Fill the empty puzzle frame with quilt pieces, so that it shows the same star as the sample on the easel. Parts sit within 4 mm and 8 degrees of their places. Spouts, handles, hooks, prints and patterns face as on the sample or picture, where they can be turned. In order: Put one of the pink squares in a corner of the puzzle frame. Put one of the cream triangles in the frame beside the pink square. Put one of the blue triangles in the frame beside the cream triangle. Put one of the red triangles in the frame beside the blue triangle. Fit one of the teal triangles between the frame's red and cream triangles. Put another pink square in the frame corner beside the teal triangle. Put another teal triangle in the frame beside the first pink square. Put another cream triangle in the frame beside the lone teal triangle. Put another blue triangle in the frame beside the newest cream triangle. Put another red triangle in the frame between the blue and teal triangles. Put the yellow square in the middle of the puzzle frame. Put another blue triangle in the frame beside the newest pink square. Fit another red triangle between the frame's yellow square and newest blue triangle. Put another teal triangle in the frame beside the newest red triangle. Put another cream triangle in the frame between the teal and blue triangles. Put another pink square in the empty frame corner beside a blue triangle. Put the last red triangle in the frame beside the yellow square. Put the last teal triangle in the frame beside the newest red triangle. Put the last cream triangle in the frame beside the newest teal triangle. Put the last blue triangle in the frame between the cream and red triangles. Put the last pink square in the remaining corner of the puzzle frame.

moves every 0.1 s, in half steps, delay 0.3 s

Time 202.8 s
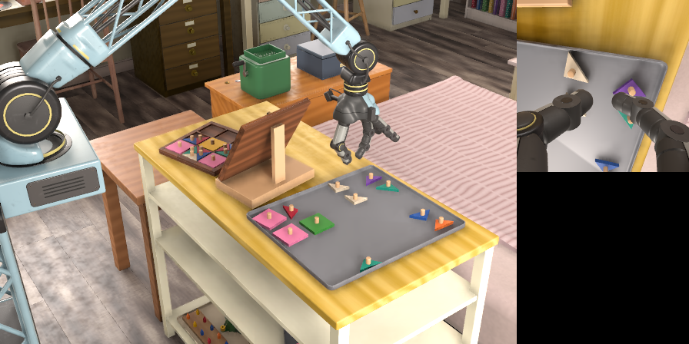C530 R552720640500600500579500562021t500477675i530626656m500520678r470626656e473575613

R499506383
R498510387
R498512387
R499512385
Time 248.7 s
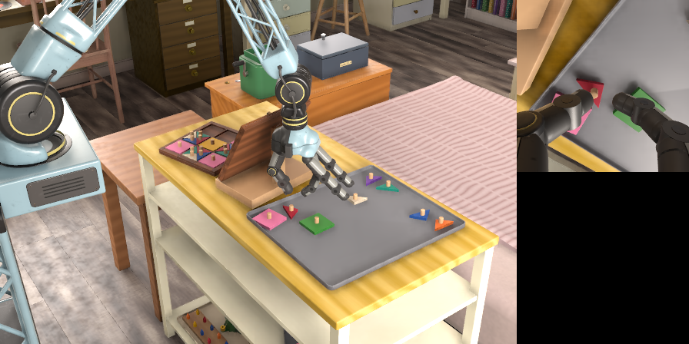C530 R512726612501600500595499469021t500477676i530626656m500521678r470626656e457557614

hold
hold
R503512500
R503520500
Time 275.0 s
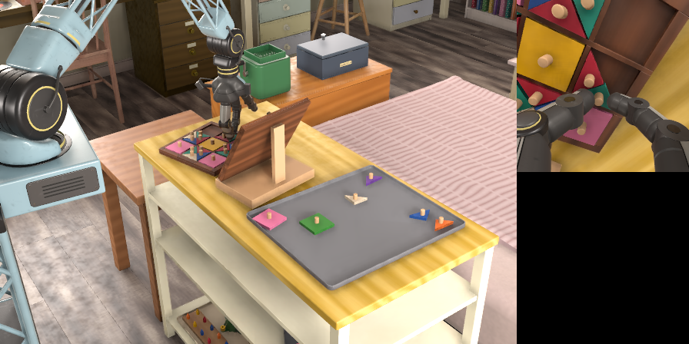C530 R469733711500600500530500595014t500479678i530626656m500516677r470626656e431572656

Rt500492496
Rt500495496
Rt500499499
Rt500503501
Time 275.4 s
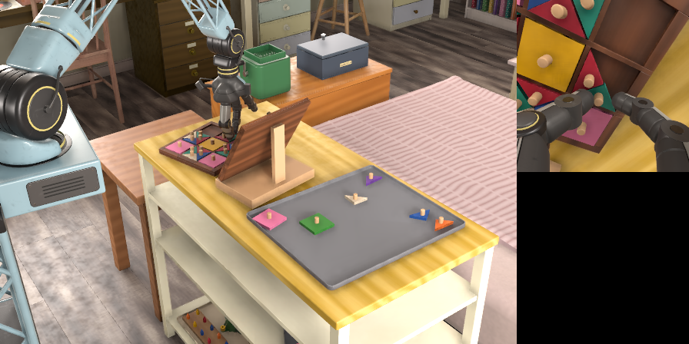C530 R469733711500600500530500595020t500477676i530626656m500520679r470626656e431572656

Rt500504503
R503500500t500504502
R503494500
R503482500t500503501
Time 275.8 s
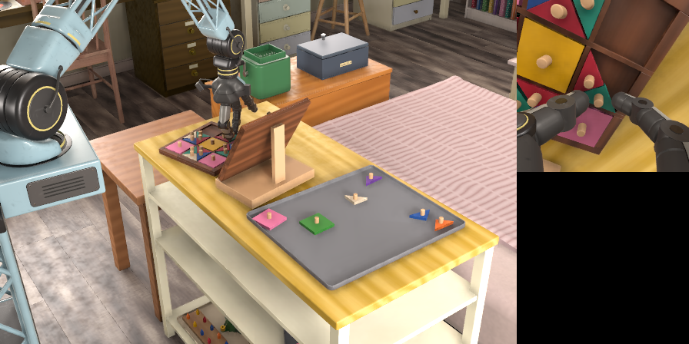C530 R469734711500600500530500595024t500473673i530626656m500520679r470626656e431572656

R504470501t500501500
R511464500
R524466495
R551466491
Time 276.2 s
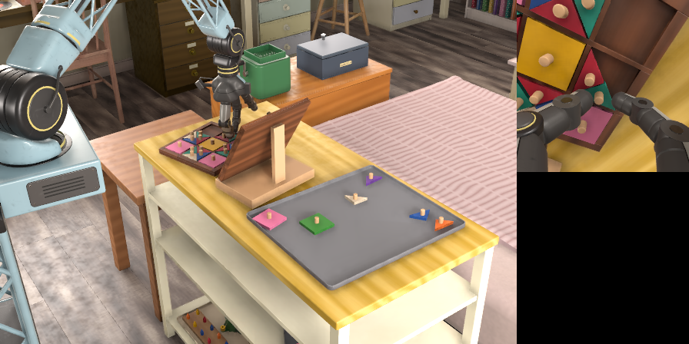C530 R469732711500600500530500595020t500477676i530626656m500520679r470626656e430571655

R575466483499502501500
R596470479499506501500
R604474476500508500500
R608482474500512500500
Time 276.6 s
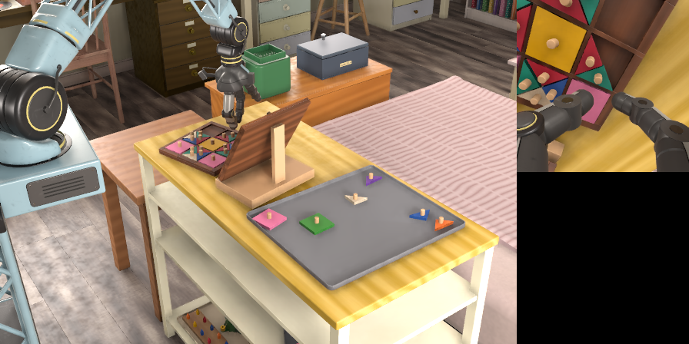C530 R474724710500600500530500595020t500477675i530626656m500520679r470626656e431567651

R610488473500514500500
R613496470500518500500
R611502466500518500500
R608508460500520500500
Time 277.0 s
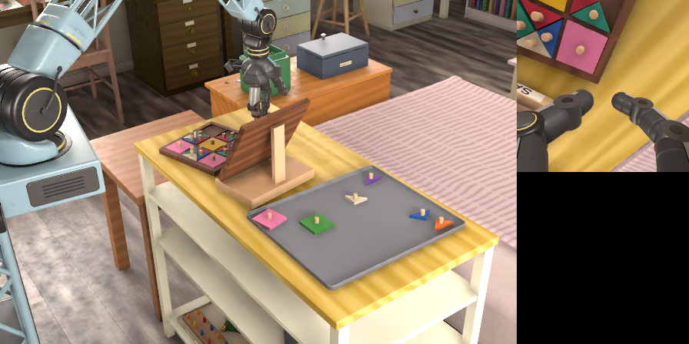C530 R494717705500600500535500594020t500477675i530626656m500520679r470626656e440568646

R605512454501520499500
R598512445501520499500e534514477
R592512433500520500500
R582510424500520500500
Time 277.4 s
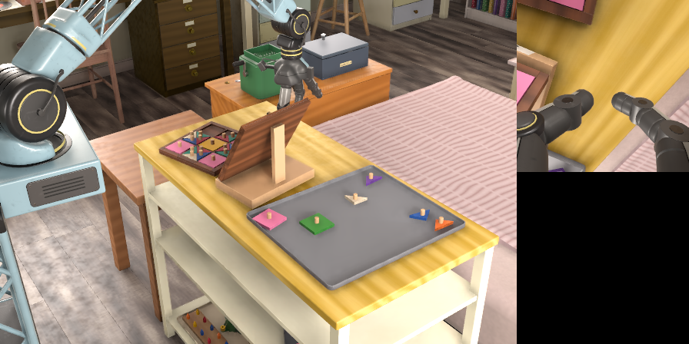C530 R517717698499600500547501588020t500477675i530626656m500520679r470626656e451575642

R575510414501520499500
R563510406501518499500
R555512400500518500500
R548514399499516499500
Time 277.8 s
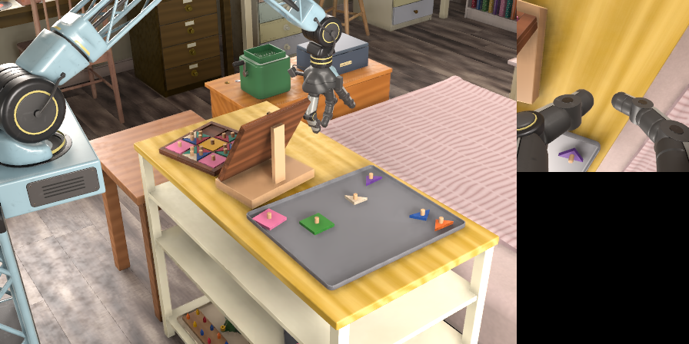C530 R536719685499600500559501580020t500477675i530626656m500520679r470626656e460580637

R542514396499516499500
R534514393500512500500
R528516391500508500500
R515518389
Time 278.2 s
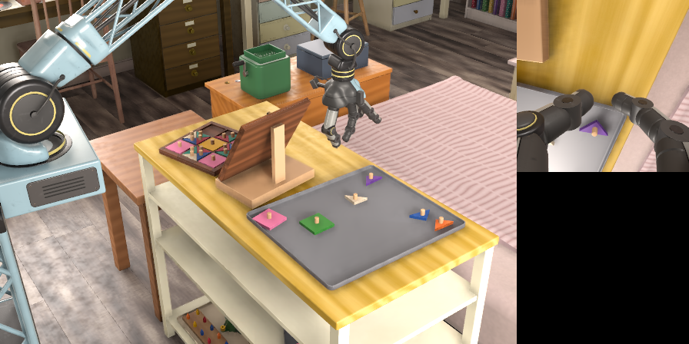C530 R548720665500600500569500572020t500477675i530626656m500520679r470626656e467580627

R507518395
R498520407
R497522419e502478466
R496524441e500484477
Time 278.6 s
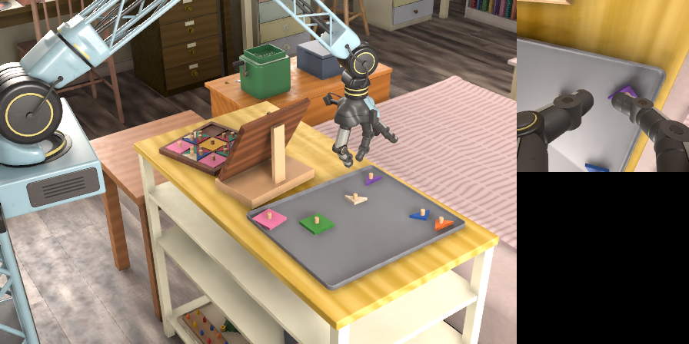C530 R553723642500600500574500567020t500477675i530626656m500520679r470626656e472578616

R495522462e500488483
R497518480e498490487
R501512493
hold
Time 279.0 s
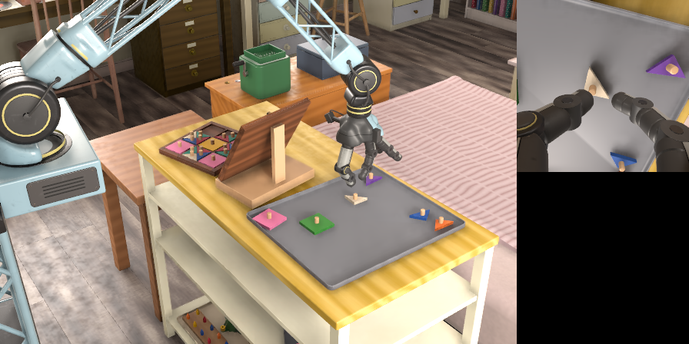C530 R552726625500600501574499567020t500477675i530626656m500520679r470626656e475575608

hold
hold
R501512501
R503522503
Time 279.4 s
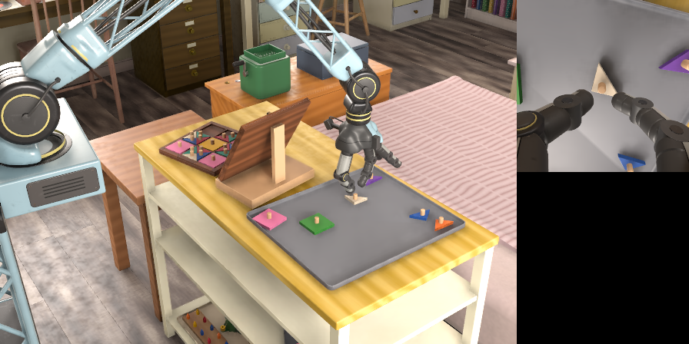C530 R551729622500600500574500568020t500477675i530626656m500520679r470626656e476576607

R503530503
R503530503
R501524501
R501518501
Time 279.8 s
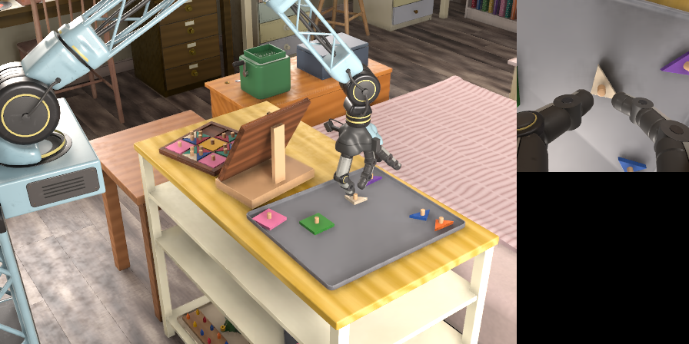C530 R552731622500600500574500567020t500477675i530626656m500520679r470626656e476577607

R503512500
hold
hold
hold
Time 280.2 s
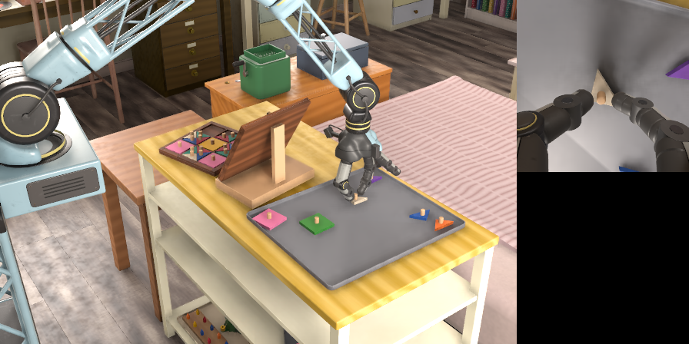C530 R551735622500600500574500567020t500477675i530626656m500520679r470626656e478580608

Rt500506500m500491499
hold
R501504501
Rm500496500
Rt500503500m500495500
Rt500504500m500492499
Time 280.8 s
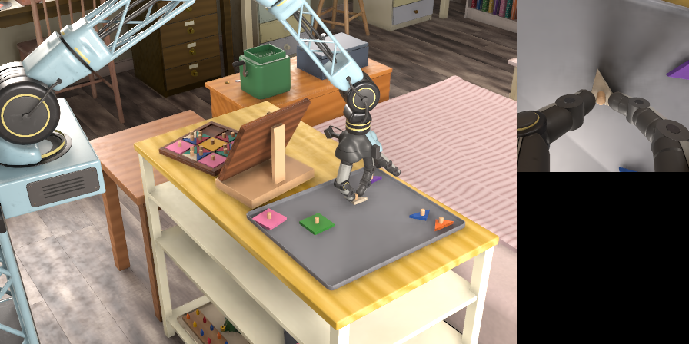C530 R552735622500600500574500567010t500481675i530626656m500514678r470626656e478580608

Rt500505500m500491498
Rt500506500m500490497
Rt500508499m500489496
Rt500508497m500488494
hold
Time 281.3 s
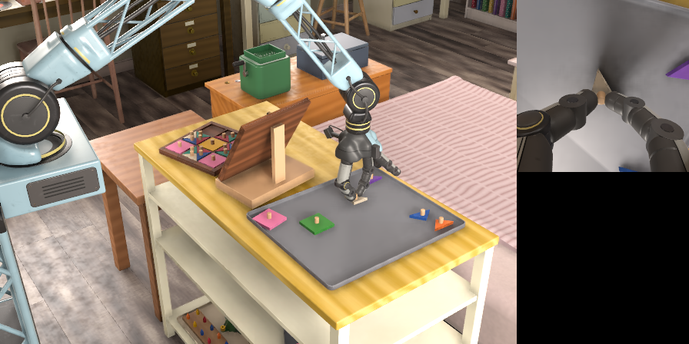C530 R552735622500600500574500567006t500482677i530626656m500512679r470626656e478580608

hold
R501502501
R501496501
R503480500
R503466503
R506452514
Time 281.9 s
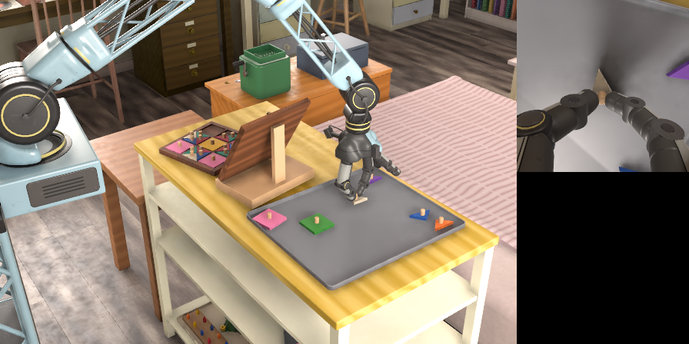C530 R551735622500600500574500567006t500483677i530626656m500512679r470626656e478580608

R506446531
R507444556
R507446579499502501500
R505460599499506501500
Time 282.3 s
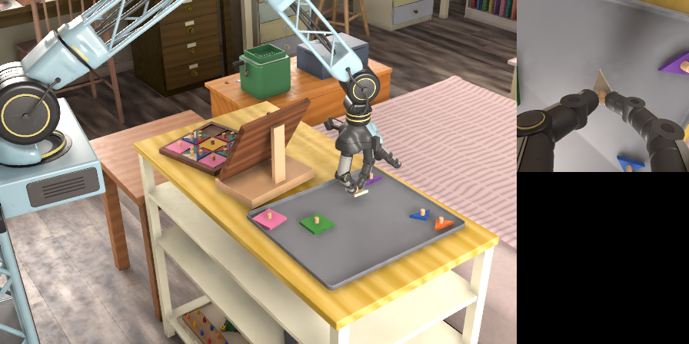C530 R552728623500600500574499567006t500483677i530626656m500512679r470626656e475576607

R499476608500508500500
R491490610500508500500
R484498612500510500500
R478508612500512500500
